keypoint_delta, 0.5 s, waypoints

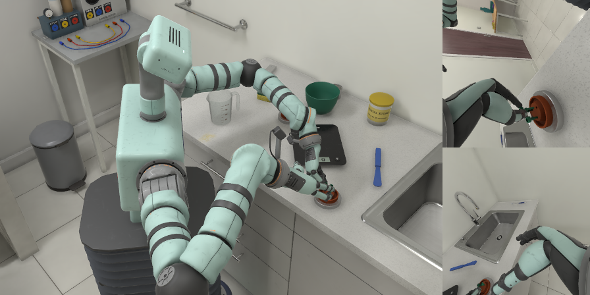R 185 736 771, 42 54 73, 72 30 -63, 81, tips 13 -10 103, 18 89 104, 3 90 105. L 271 961 985, 56 80 -21, 33 1 95, 0, tips 14 -31 105, 14 -49 105, 5 -36 58. Base. Camera 1031, -2 64 77, 100 4 0

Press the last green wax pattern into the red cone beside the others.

R500500501500500500500499500 L500506501502499504499499495t501495499i501504499m500500501 B500500500
